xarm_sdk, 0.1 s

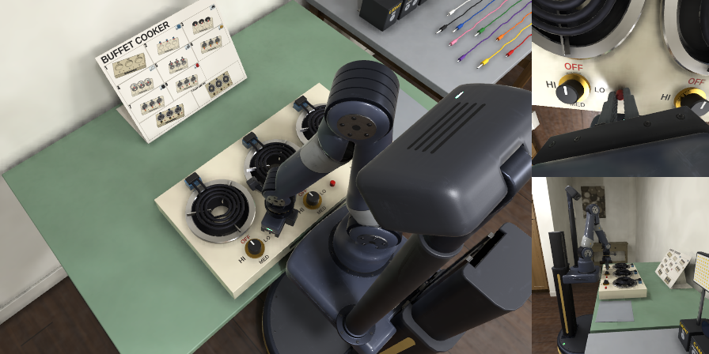R 242 117 96, 0 0 -100, 40 -92 0, 14. Base. Camera -62 429 1118, 37 -33 -87, -66 -75 0
arm.set_servo_cartesian([241.8, 117.3, 95.7, -179.8, 0.0, 23.8])
arm.set_gripper_position(107)
base.move(0.0, 0.0, 0.0)

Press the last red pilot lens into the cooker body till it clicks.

arm.set_servo_cartesian([242.0, 116.8, 88.4, -180.0, 0.0, 23.8])
arm.set_gripper_position(62)
base.move(0.1, 0.1, 0.0)
